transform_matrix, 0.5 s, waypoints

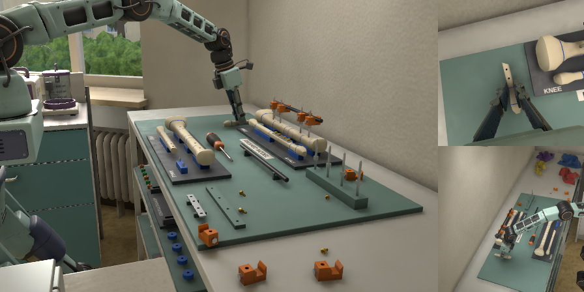R 717 341 42, 31 1 -95, 4 -100 0, 15. Base. Camera 190 -914 357, 32 90 -29, 94 -34 0
matrix: 0.950 0.039 0.308 0.717 0.036 -0.999 0.014 0.341 0.309 -0.002 -0.951 0.042; gripper: 0.015
base: 0.000 0.000 0.000

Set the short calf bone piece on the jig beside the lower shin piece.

matrix: 0.936 0.226 0.269 0.663 0.220 -0.974 0.054 0.277 0.274 0.008 -0.962 0.090; gripper: 0.007
